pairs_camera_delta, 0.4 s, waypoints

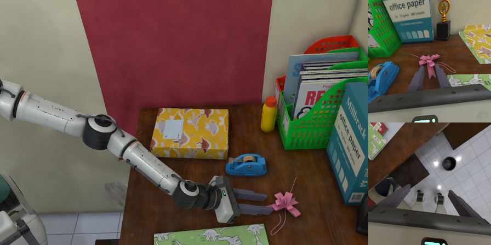R -377 336 756, 6 73 68, -71 51 -49, 128. L 238 242 1031, 90 19 38, 17 66 -73, 36. Camera 920, -6 -73 -68

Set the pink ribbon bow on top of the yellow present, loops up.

R: position x=+0 y=+0 z=+0 | L: position x=+2 y=+9 z=+9
